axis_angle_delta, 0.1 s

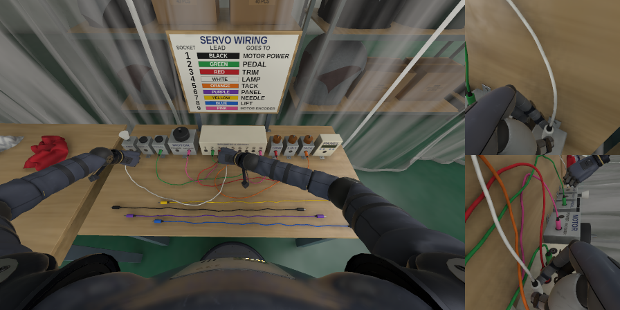R 581 34 45, 71 3 -71, 1 100 5, 3, tips 14 33 124, 16 57 126, 7 45 63, -10 43 57, -22 42 52. L 586 533 43, 72 52 -47, 1 67 74, 3, tips 14 -34 124, 16 -58 125, 7 -45 66, -10 -42 59, -22 -41 53. Base. Head 0 54. Camera 123 0 698, 58 0 -81, 0 -100 0

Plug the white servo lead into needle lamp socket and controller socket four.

right position: 0.0 0.0 0.0; gripper: 0.0; thumb: 0.1 0.6 -0.1; index: 0.1 -0.6 -0.2; middle: 0.0 -0.1 0.3; ring: 0.0 -0.1 0.2; little: 0.1 -0.1 0.2
left position: 0.0 0.0 0.0; gripper: 0.0; thumb: 0.1 -0.6 -0.2; index: 0.1 0.6 -0.2; middle: 0.0 0.1 0.1; ring: 0.0 0.0 0.1; little: 0.0 0.0 0.0
base: 0.0 0.0 0.0
